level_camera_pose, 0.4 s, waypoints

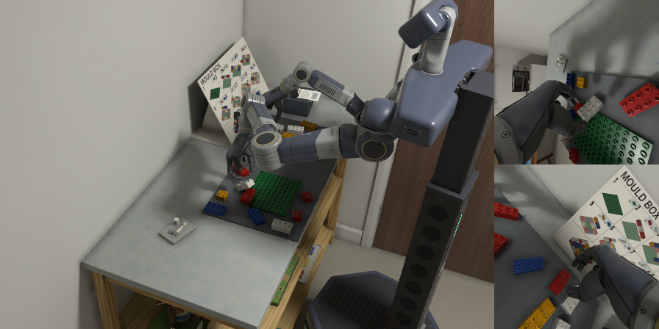R 119 1178 1794, 0 100 0, -100 0 9, 40, tips 15 20 125, 24 74 126, 7 74 125, -10 40 66, -21 39 60. L 25 1183 1464, 38 88 -29, 82 -17 55, 39, tips 15 -20 125, 23 -73 125, 7 -74 125, -10 -40 66, -22 -39 59. Base. Camera 1269, 2 62 79, 100 -3 0
R530795698500600500400500509040t500500500i500500500m500500500r500500500l500500500 L506796616538588471582483555039t500500500i500500500m500500500r500500500l500500500 B500500500

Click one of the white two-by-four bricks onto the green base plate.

R530797698500600499400500508040t500501500r500499500l501500500 L505797616543584467573489567039
